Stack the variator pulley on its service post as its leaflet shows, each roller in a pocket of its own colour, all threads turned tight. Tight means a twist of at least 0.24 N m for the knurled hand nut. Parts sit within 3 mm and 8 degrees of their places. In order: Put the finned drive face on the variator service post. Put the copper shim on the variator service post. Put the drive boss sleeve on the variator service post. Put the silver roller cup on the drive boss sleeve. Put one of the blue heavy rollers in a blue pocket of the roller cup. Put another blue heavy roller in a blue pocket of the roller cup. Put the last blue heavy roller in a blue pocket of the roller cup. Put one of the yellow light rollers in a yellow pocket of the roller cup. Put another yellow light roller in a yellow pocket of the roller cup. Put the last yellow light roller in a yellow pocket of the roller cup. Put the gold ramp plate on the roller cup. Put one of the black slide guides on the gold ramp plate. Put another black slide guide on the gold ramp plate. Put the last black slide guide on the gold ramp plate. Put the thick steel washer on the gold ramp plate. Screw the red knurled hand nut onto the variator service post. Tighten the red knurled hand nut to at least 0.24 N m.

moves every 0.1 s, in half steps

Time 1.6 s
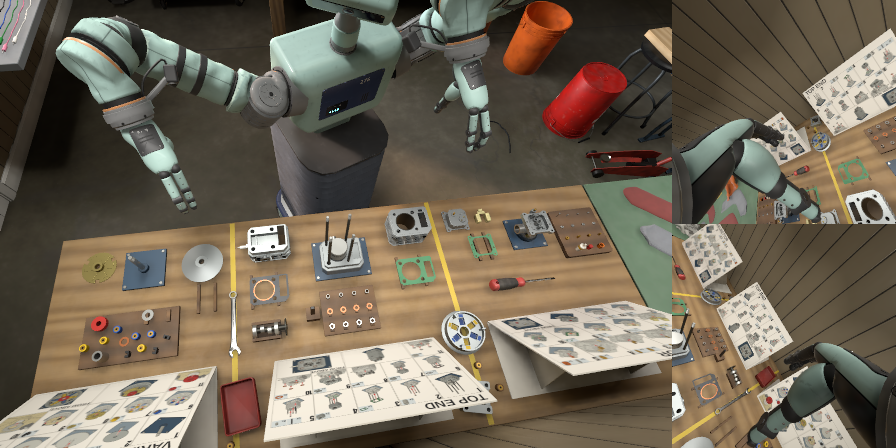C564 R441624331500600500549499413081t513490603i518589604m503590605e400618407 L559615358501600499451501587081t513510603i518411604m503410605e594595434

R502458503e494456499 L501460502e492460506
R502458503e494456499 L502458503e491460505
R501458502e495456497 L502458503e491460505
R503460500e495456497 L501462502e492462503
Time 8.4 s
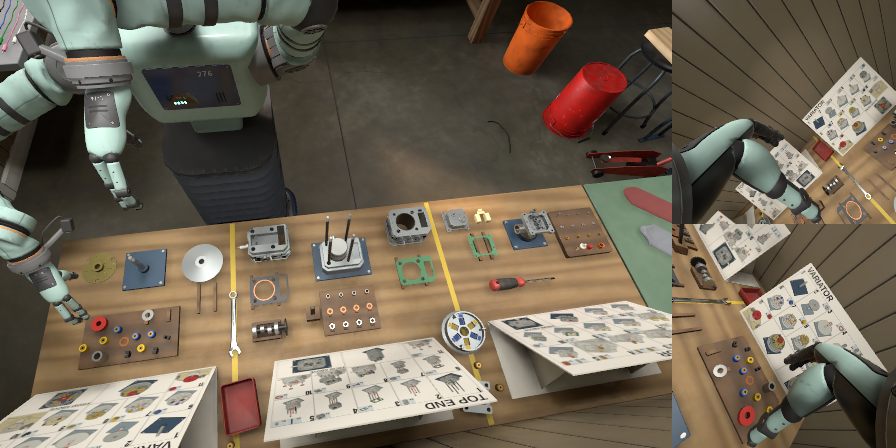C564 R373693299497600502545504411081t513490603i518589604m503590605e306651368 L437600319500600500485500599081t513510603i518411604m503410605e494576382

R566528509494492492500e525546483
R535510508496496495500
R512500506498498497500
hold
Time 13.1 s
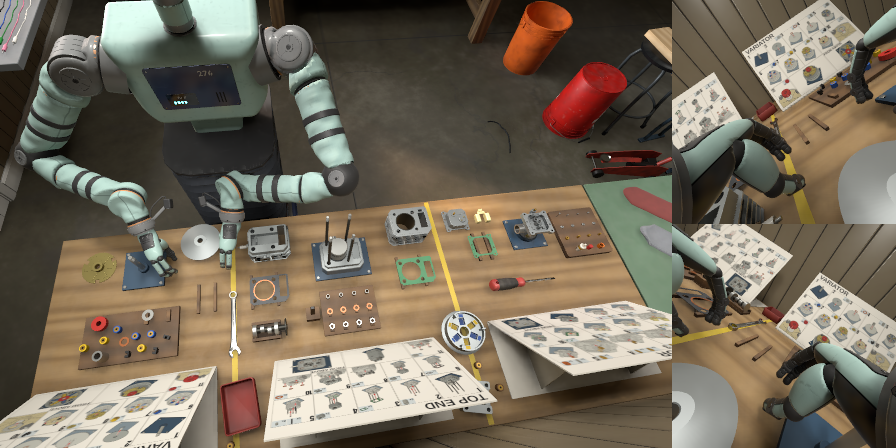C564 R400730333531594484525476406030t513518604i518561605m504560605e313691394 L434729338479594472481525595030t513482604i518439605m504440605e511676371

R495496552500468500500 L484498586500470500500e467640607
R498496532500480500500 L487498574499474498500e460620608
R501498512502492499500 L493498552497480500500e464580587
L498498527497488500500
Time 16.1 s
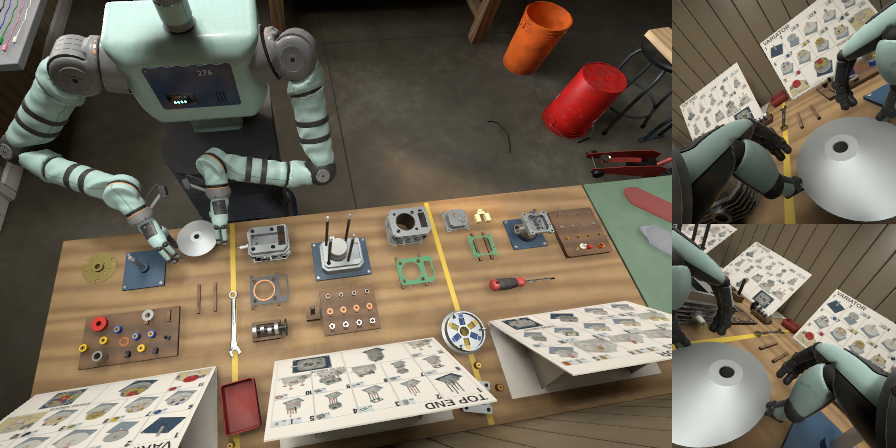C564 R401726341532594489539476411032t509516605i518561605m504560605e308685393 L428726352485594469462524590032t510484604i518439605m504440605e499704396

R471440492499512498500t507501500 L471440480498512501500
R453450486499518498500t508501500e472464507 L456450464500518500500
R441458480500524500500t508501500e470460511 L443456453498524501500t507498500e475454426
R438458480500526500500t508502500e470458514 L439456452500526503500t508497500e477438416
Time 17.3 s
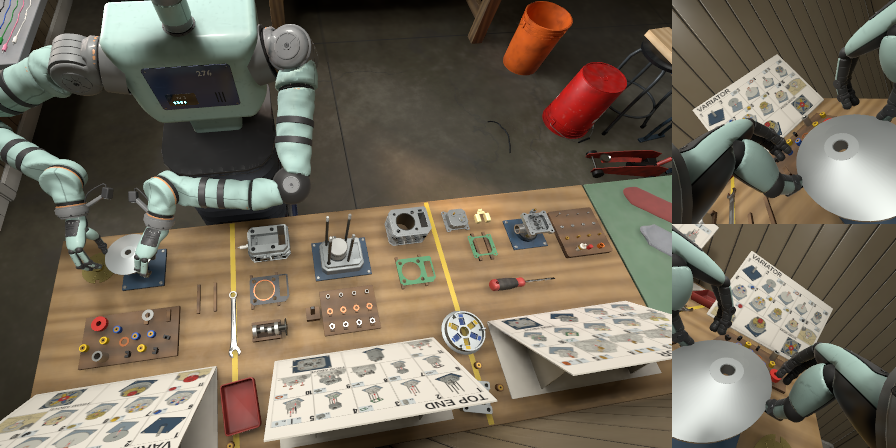C564 R363709327523594475492476403030t511518604i518561605m504560605e293663402 L393709324473594480510524597030t511482604i518439605m504440605e482675364

Rt511502500
Rt511502500
Rt512501500 Lt511499500
Lt512499500
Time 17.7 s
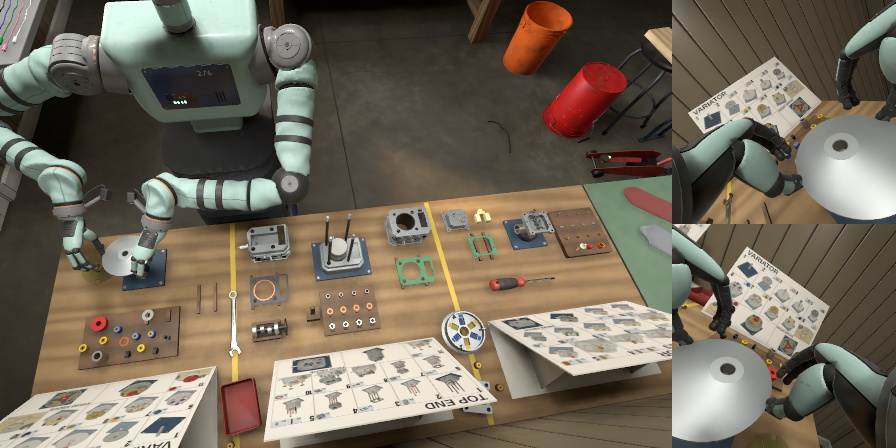C564 R363709327522594474490476403029t511519604i518561605m504560605e293663402 L392709324472594480511524596029t511481604i518439605m504440605e482674363

hold
hold
R505500503 L497500505t512499500
R505506503t512501499 L495506507
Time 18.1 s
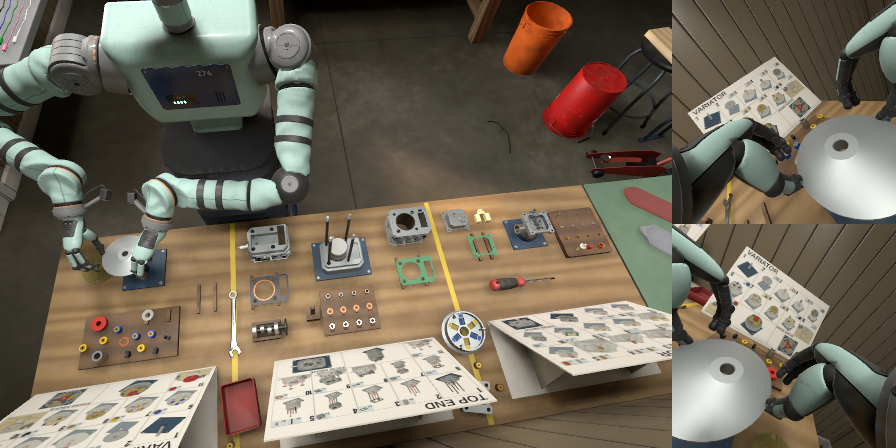C564 R362709327522594474490476403029t512519605i518561605m504560605e293663402 L392709323472594480511524596030t512482605i518439605m504440605e482675364

R507512505t512501499 L495512507t512499500
R505516503 L495516507
R507518502t513501500 L495518507t513498499
R507520502 L497522505
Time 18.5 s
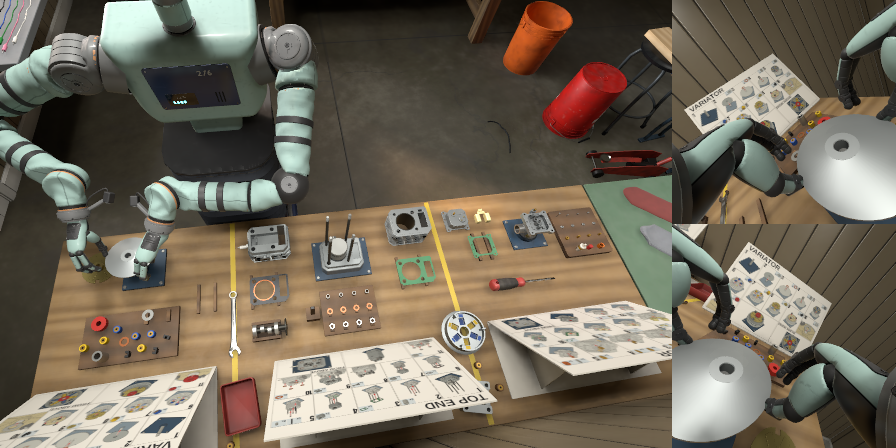C564 R362713327522594474490476403030t512518604i518561605m504560605e294666404 L392713324472594480511524596030t512482605i518439605m504440605e482676365

R507526502 L497526505
R507532502 L495530507e491508505
R507536502 L495538507
R508540504 L494542505t513500500
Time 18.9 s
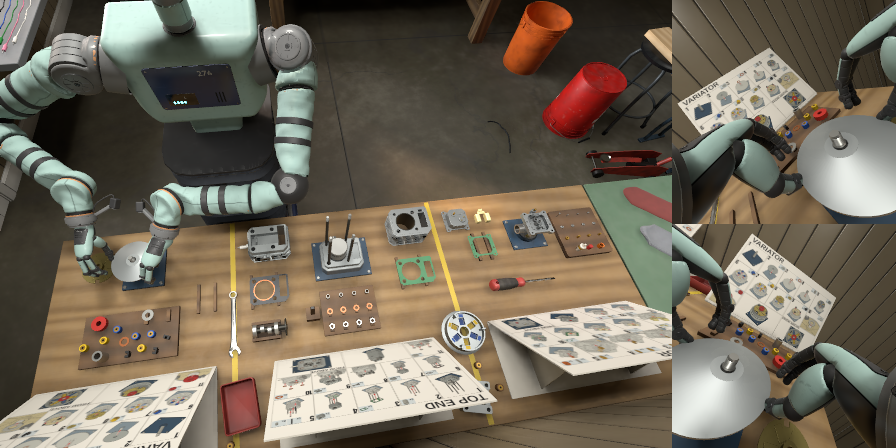C564 R362721327522594474490476403029t513518604i518561605m504560605e296671406 L392721324472594480511524596029t513481604i518439605m504440605e481679366

R508538504 L495538507
R507532502 L495532507
R508520501t512500500 L495522507t513500500
R507510502e506510498 L495508507
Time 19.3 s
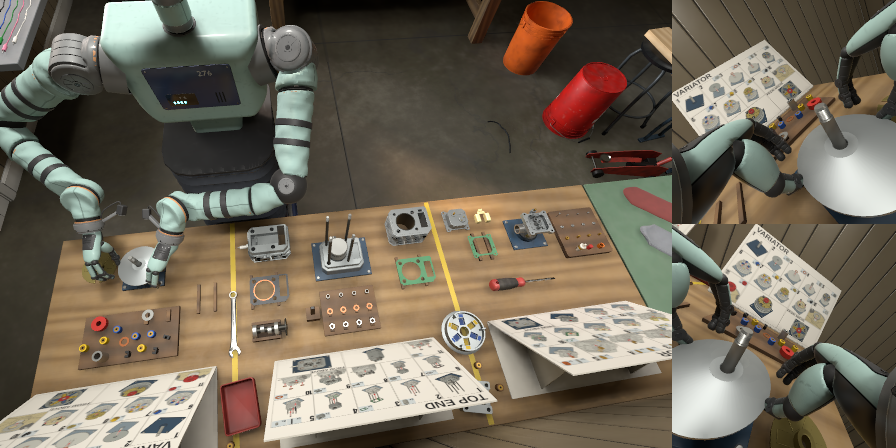C564 R362729327522594474490476403030t513518604i518561605m504560605e298676407 L392729324472594480511524596030t513482604i518439605m504440605e480682368

R508502504e503504498 L495500507
Re503504498
hold
Lt512501500
L495496507
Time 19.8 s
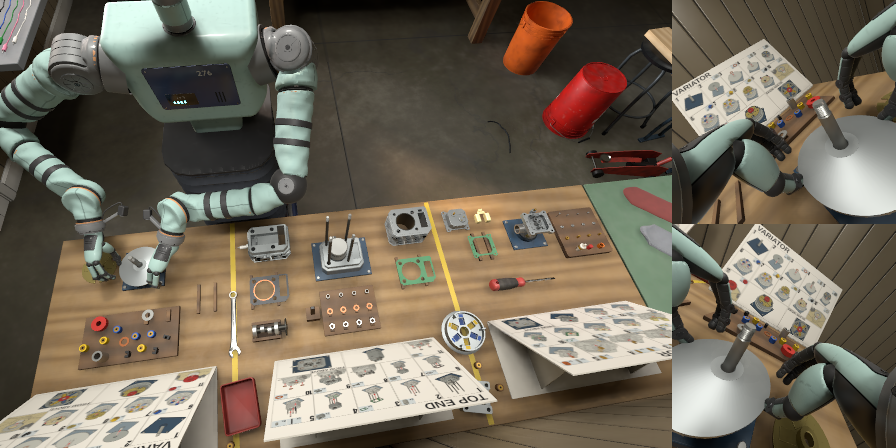C564 R362730328522594474490476403030t513518605i518561605m504560605e298676407 L392730324472594480511524596029t513481605i518439605m504440605e480682368

R504494502t512500499 L499496506
R500492503 L504492505
R495482504 L508476504t511501499e509488493
R494468505 L510456503
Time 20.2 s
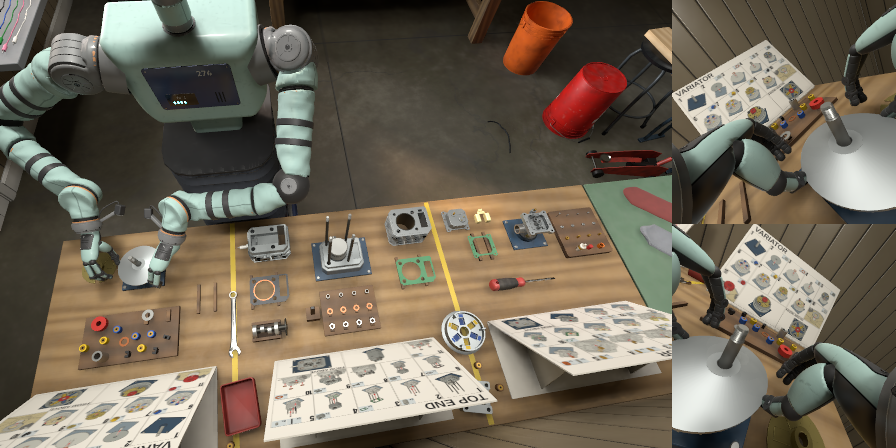C564 R360728328523594474490476403029t519519604i518561605m504560605e297674408 L394727323472594480511524596030t519482604i518439605m504440605e482681367

R498446504t506500500 L507432505t507501499
R501426502t504500500 L508416507e515474483
R501416502t503500500 L532420508503498500500t499500500e532472482
R501416502t494500501 L558430513506498501500t491499501e555476489
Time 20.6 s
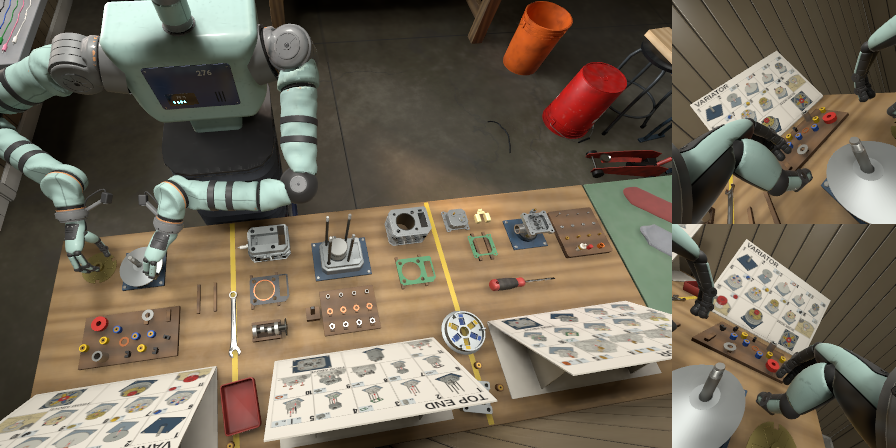C564 R360712328523594474489476404030t523518604i518561605m504560605e293664405 L399711325471594481510523597031t522483604i518439605m504440605e487676364

R504430502t491500501 L579436516507498499500t490499501
R504448502t491500500 L592442516509498498500
R502470503 L596444518509496498500e585472507
L596444521509496498500e584462510
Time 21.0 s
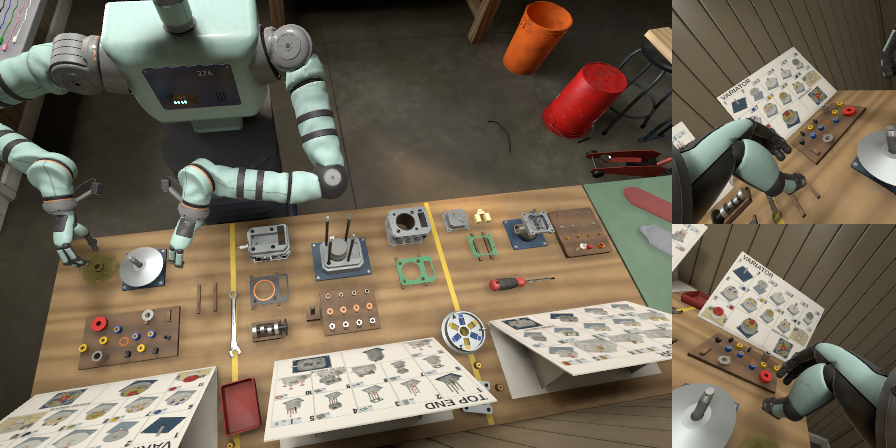C564 R360703328523594474489476404030t513518604i518561605m504560605e291655403 L419698329472595486508517598030t513482605i518439605m504440605e505671365

L595444520510496497500
L596444518510496497500
L597446520510498500500
L597446520510498500500
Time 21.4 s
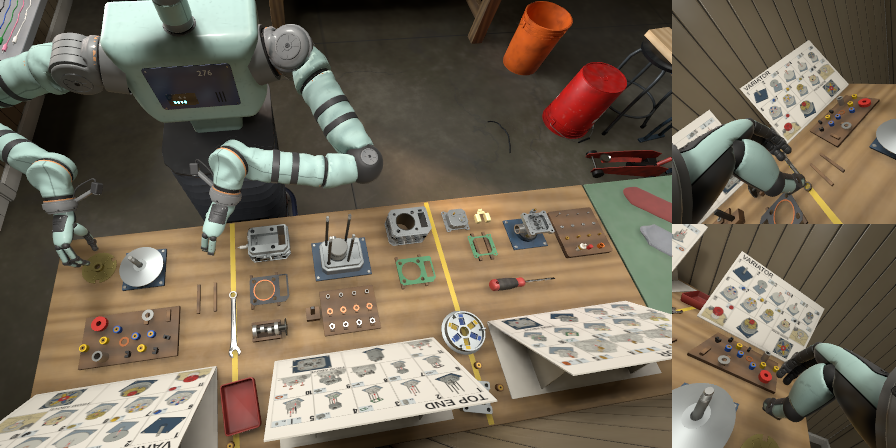C564 R360703328523594474489476404030t513518604i518561605m504560605e291655403 L439687333473596492506510599030t513482605i518439605m504440605e524661371

L597444520510496497500
R501496502 L596444521510496497500
L596444521510498500500
L592446519510498500500
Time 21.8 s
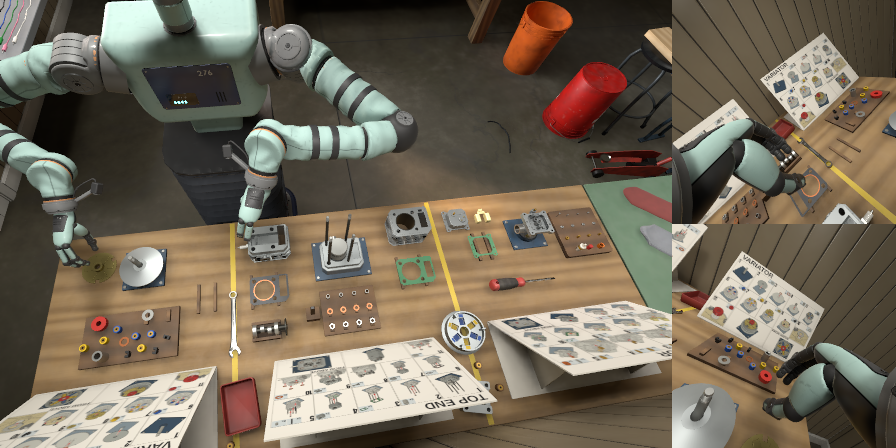C564 R360703328523594474489476404030t513518604i518561605m504560605e291655403 L458676336473596497504504600030t513482605i518439605m504440605e542648383

L576456516507498499500
L554468513506498498500
L529482508
hold
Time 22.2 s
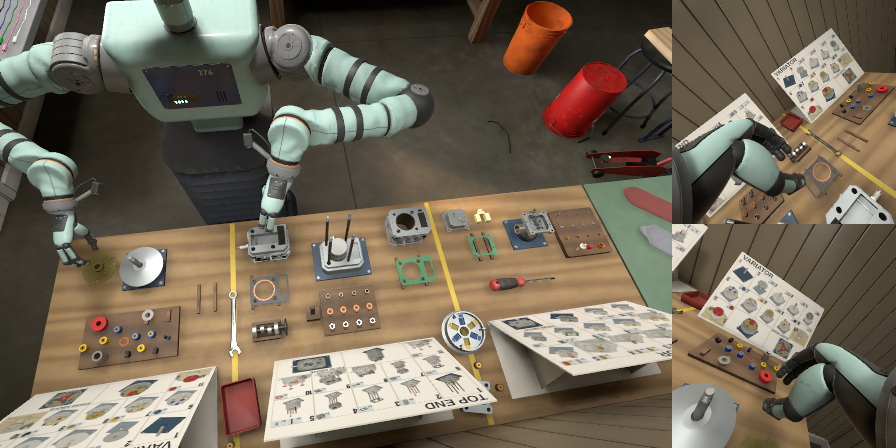C564 R360703328523594474489476404030t513518604i518561605m504560605e291655403 L470669339474597501503500600030t513482605i518439605m504440605e549640394

hold
hold
hold
Rt500497501i500504501m500497499
Rt499488502i498514502m500486490
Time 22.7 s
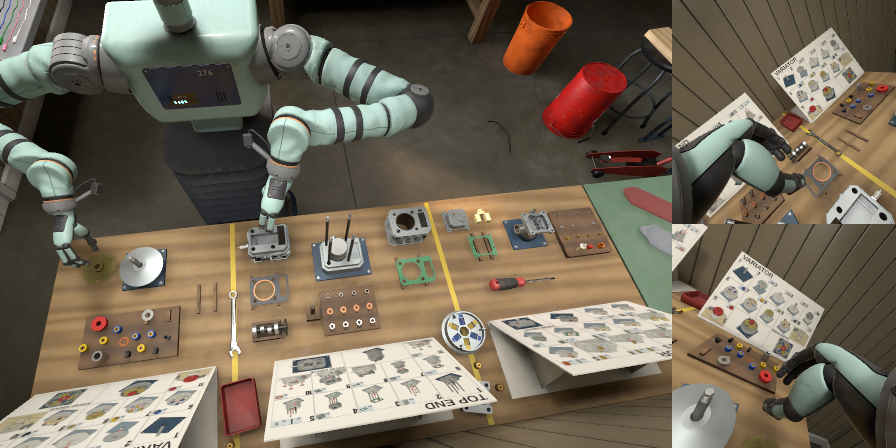C564 R360703328523594474489476404031t513517605i518561606m504560605e291655403 L470670339474597501503500600030t513482605i518439605m504440605e549639394

Rt500479500i497520500m501477473
Rt500476498i496521497m502481465
Rt501482497i497516496m501491470
Rt500490498i498509498m501498483
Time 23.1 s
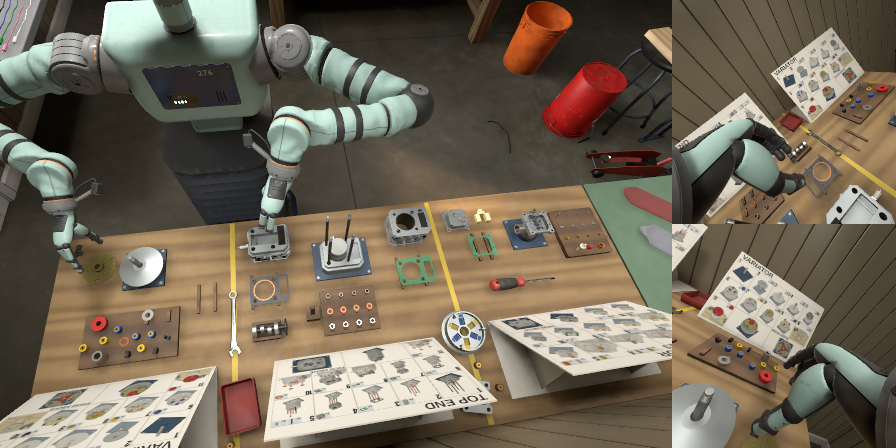C564 R360703328523594474489476404055t513493604i514585605m505537570e291655403 L470670339474597501503500600030t513482605i518439605m504440605e549639394

Ri499504499
hold
hold
R506506485502500503500t500504501i500497501
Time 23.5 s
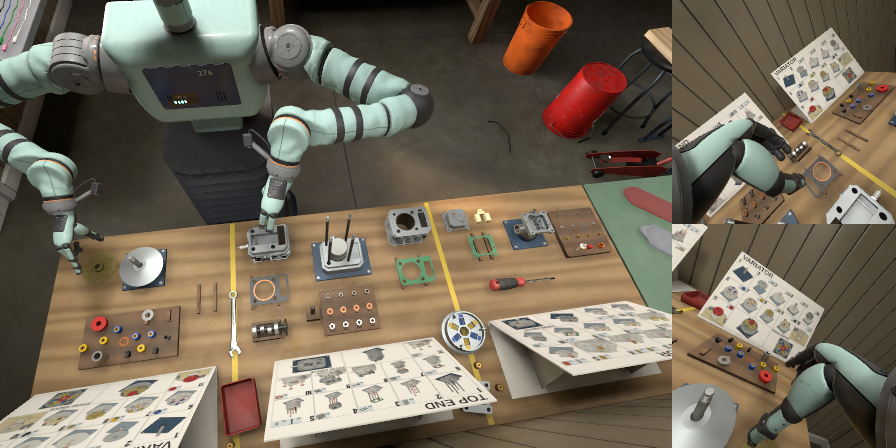C564 R360703328523594474489476404059t512490603i513587605m505536563e291655403 L470670339474597501503500600030t513482605i518439605m504440605e549639394

R511520463505500506500t500508501i500493499
R520532441509498508500t500511496i500488491
R525542425513498510500t500513490i500489489
R530546418514498512500t500512487i500491488
